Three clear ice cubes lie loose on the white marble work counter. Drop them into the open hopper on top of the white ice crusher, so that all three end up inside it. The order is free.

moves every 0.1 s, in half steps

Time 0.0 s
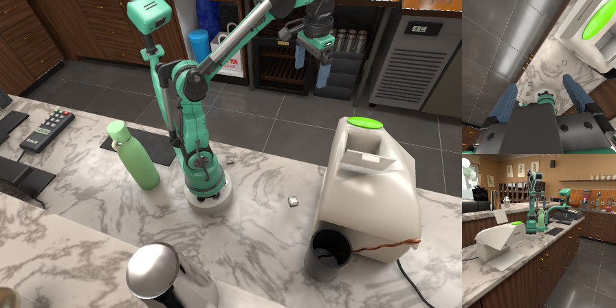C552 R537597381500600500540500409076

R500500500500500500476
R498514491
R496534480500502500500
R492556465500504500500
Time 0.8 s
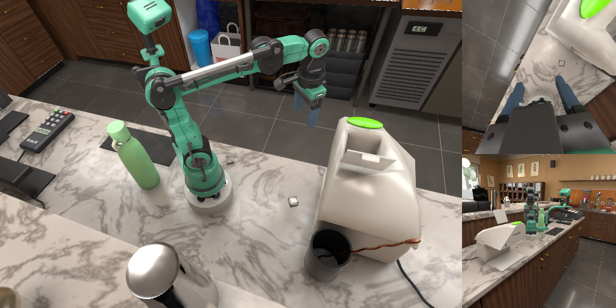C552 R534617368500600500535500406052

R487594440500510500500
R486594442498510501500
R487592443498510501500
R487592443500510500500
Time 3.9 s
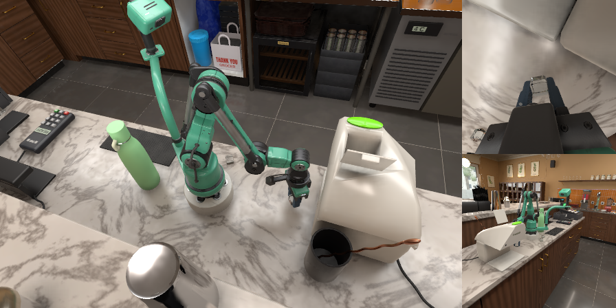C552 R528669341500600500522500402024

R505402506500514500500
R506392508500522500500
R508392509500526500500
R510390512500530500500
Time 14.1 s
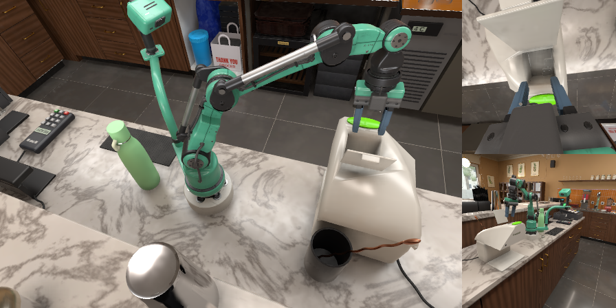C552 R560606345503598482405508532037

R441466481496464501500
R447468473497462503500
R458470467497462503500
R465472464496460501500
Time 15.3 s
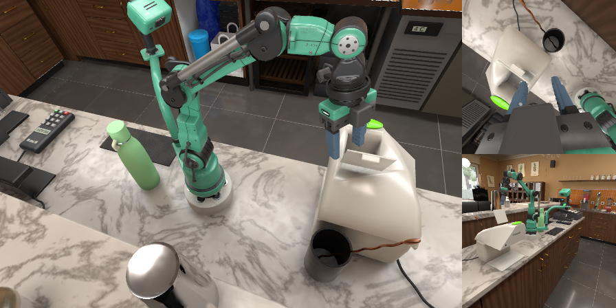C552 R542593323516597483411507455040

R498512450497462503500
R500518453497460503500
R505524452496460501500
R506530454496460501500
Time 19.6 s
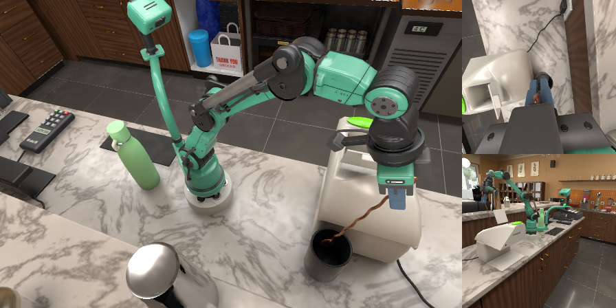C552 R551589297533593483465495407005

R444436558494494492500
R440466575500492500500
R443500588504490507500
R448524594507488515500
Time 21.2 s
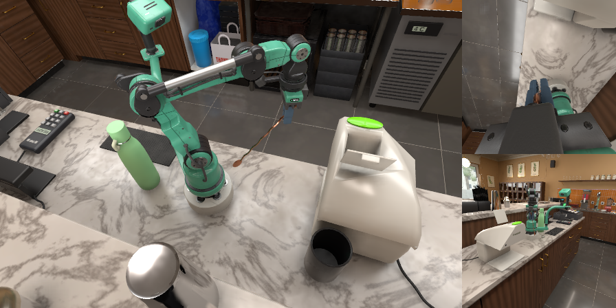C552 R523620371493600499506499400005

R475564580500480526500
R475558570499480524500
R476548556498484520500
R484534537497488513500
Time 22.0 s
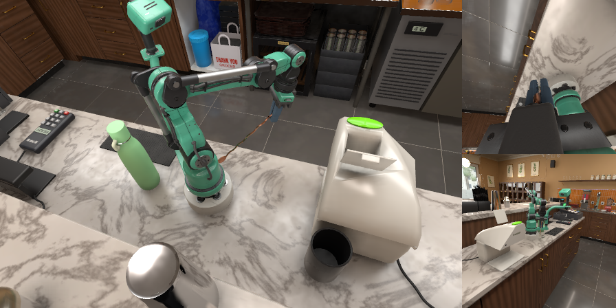C552 R517633385476597495521500402005

hold
R486506501
R469514500502502499500
R457520494
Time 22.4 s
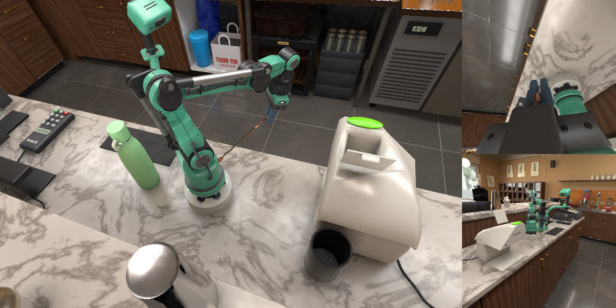C552 R513635385477597496519501402005

R453520490499500498500
R454516488
R461512488
R470506491500500503500
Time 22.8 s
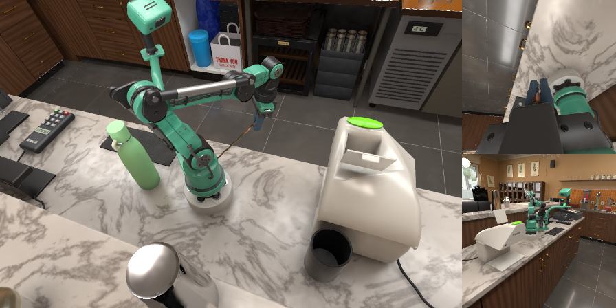C552 R505638383478597495520500402005

R477504493
R485502504
R493500514
R495500522
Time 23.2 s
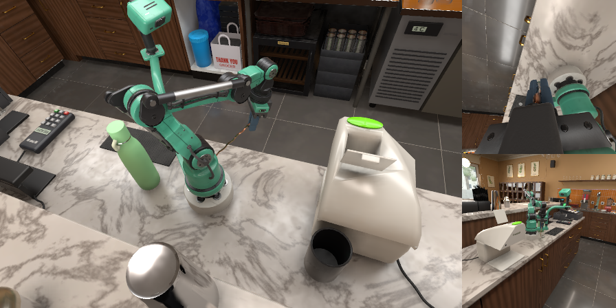C552 R502639383477597495520500402005

R493500526
R494500531
R494500531
R494500531
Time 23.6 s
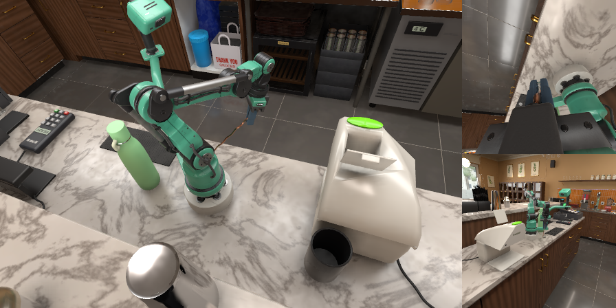C552 R501639389477597495520500402005

R494500531
R494498533
R493498532
R493500529
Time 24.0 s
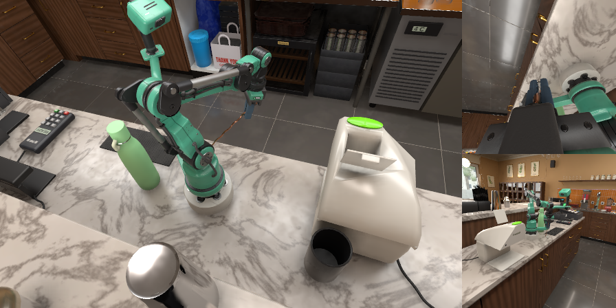C552 R499638396477597495520500402005

R494500528
R495500522
R497500518
R497500515
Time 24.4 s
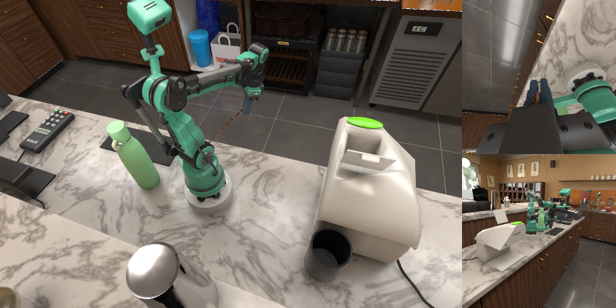C552 R498639401477597495520500402005

R499498511
R503488503501500504500
R510472497499500508500
R517454496497500515500
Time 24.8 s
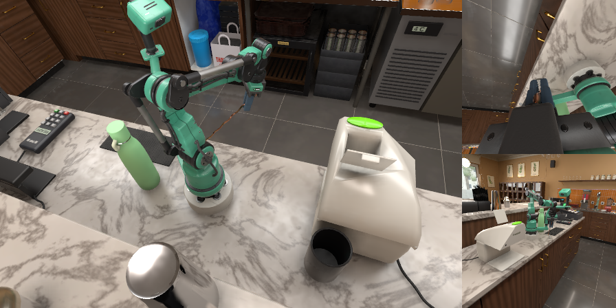C552 R499635401473596495520500402005

R523444499494500521500
R520448502496498521500
R515460503497498515500
R507480502498500510500
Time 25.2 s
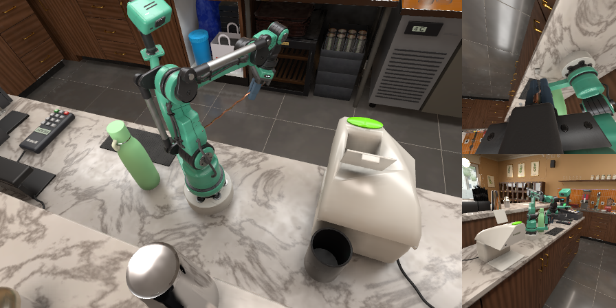C552 R503625402461592492521500402005

R503492500
hold
hold
R511488478501504492500
R523472455503510485500
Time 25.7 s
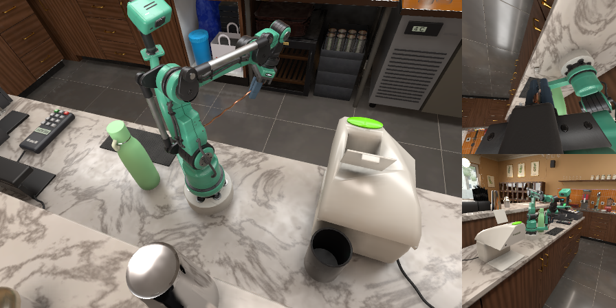C552 R504624400462592492519500402005

R535456432502516477500
R541448417501518473500
R543444408502520470500
R542442406502520470500
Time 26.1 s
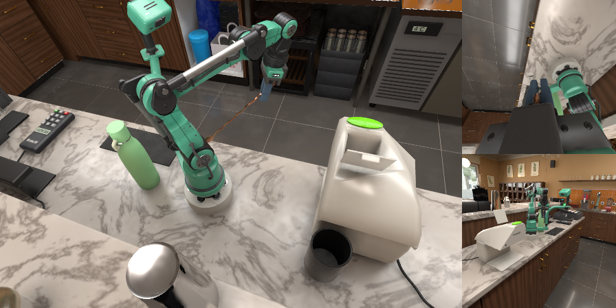C552 R511615387476597497509500400005

R541442402499520470500
R541442399496522470500
R539446399496520473500
R537446397496520473500
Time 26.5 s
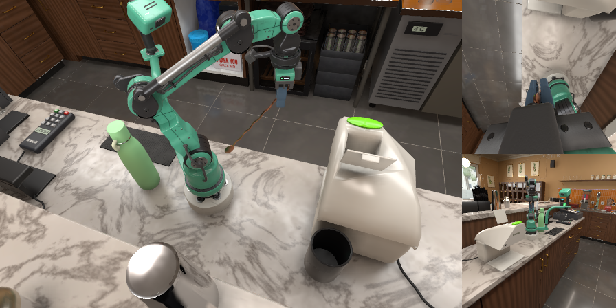C552 R520602364499600499492499400005

R536448396494520474500
R535450394491518474500
R535452391493518475500
R535454391491516476500
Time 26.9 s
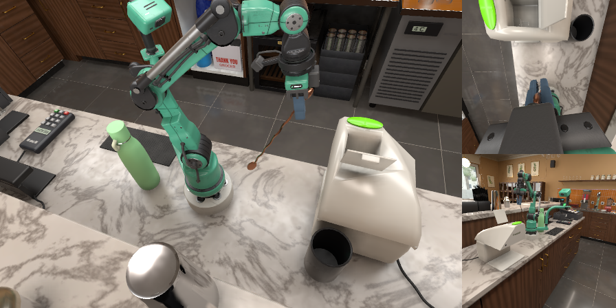C552 R526593346514599495481497402005

R538456386491516479500
R543460388491516479500
R547464390491514479500
R552472390490512482500
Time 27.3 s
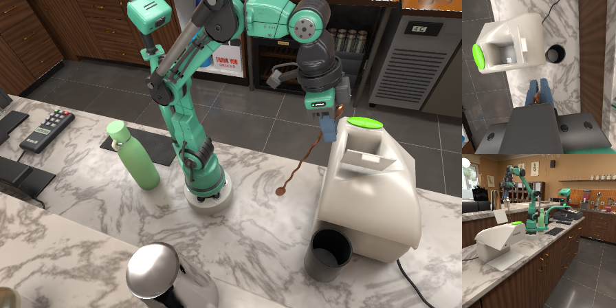C552 R534584323528595487469496405005

R559488392491510486500
R564506398494510489500
R565536416500506497500
R564564430505504506500
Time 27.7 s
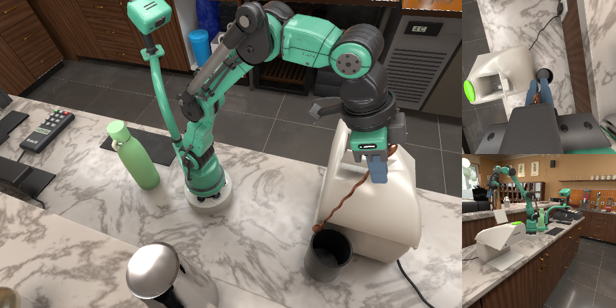C552 R547585300534592480462495408005

R553588451509502514500
R542598466511500517500
R532600479512498518500
R523594487512498521500
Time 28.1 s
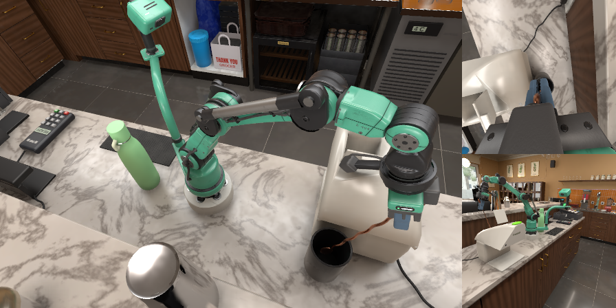C552 R556604292524596487462497408005

R516586492511498520500
R513572494510498518500
R509560495509498514500
R507550496507500512500
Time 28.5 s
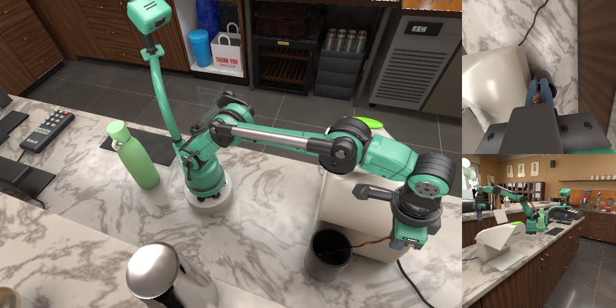C552 R559618291513599494463499407005

R506538498505500509500
R506526498502500506500
R502514499
hold
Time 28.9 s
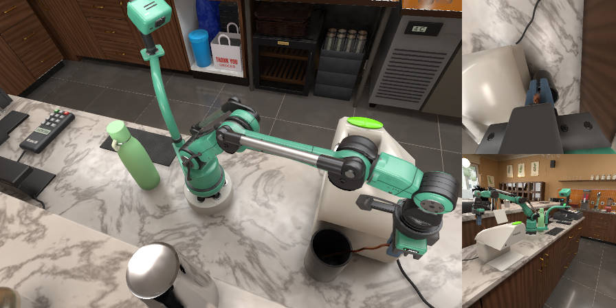C552 R560625290507600497464500407005

hold
hold
R500498500500500500532
hold
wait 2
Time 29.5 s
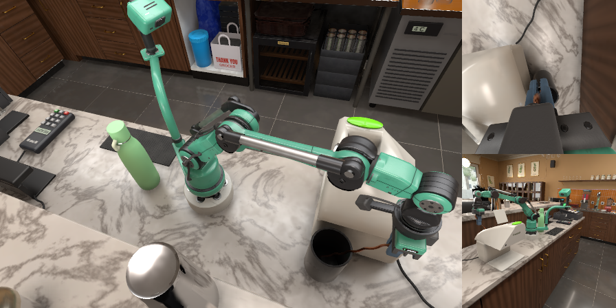C552 R560625290508600497464500407005

hold
hold
hold
hold
R491492505
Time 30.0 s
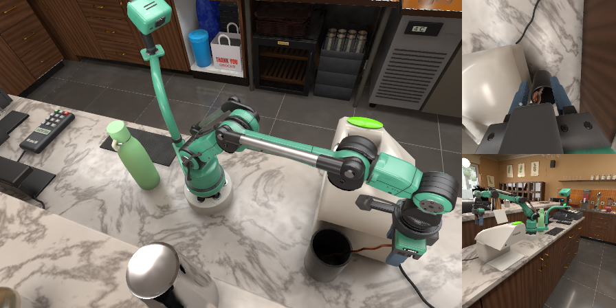C552 R560625290508600497464500407037

R473478514
R452462529
R433452544
R426454558501498502515
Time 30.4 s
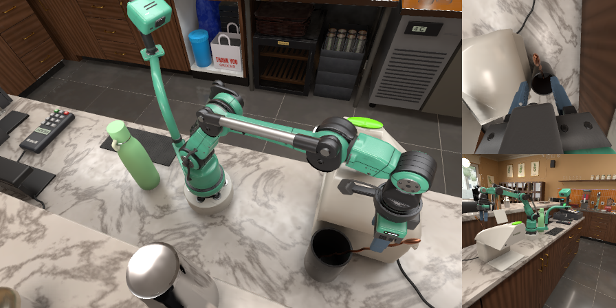C552 R551618296508600496464500407037

R426464574501494504500
R429474587499490506500
R433484591499488506500
R437492593499488506500
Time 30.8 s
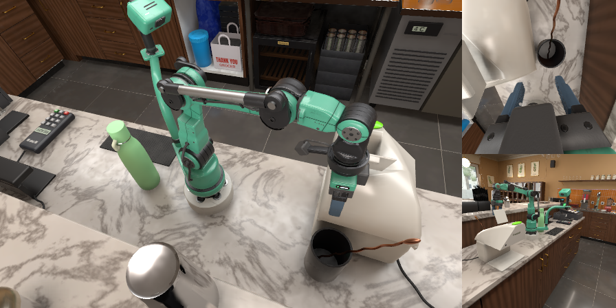C552 R537613312505600496469498405052

R439496596499488506500
R440500601498488507500
R442504599498486507500
R440506601499484508500
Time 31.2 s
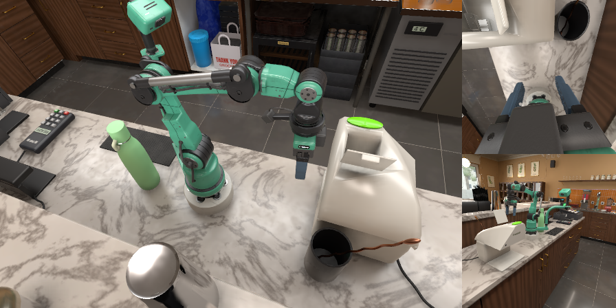C552 R524613332502600495478495403052

R439508596499486508500
R440512598499486508500
R439516596498484507500
R438520598498484507500
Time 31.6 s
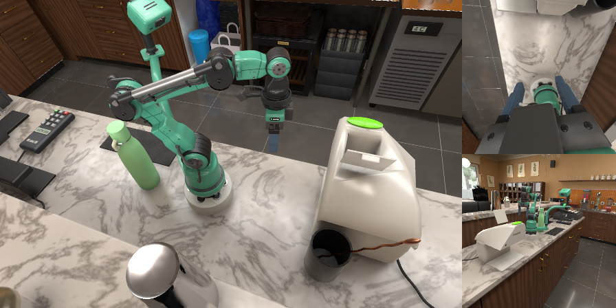C552 R512615352497600493488493401052

R436524596499484508500
R438528592499484508500
R436532589499484508500
R433538586499486508500
